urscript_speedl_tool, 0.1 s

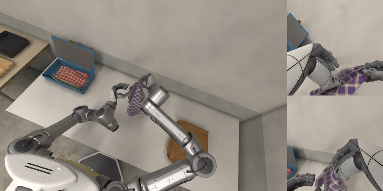R 71 685 451, -51 82 27, 40 -5 92, 0, tips 18 47 132, 25 62 135, 7 61 135, -11 57 131. L 3 740 436, 82 28 50, 53 0 -85, 26, tips 15 -30 134, 25 -72 135, 7 -73 135, -11 -74 131. Base. Camera 1982, 12 87 47, 99 -14 0

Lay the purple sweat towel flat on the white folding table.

speedl(in_tool([0.000, 0.000, 0.000, 0.00, 0.00, 0.00]), a=5) # right
rq_move(255) # right
set_thumb([0.000, 0.000, 0.000]) # right
set_index([0.000, 0.000, 0.000]) # right
set_middle([0.000, 0.000, 0.000]) # right
set_ring([0.000, 0.000, 0.000]) # right
speedl(in_tool([0.001, 0.000, 0.045, -0.06, -0.01, 0.00]), a=5) # left
rq_move(204) # left
set_thumb([0.003, -0.047, -0.013]) # left
set_index([0.000, 0.033, -0.005]) # left
set_middle([0.000, 0.022, -0.005]) # left
set_ring([0.000, 0.000, 0.000]) # left
set_base([0.000, 0.000, 0.00])
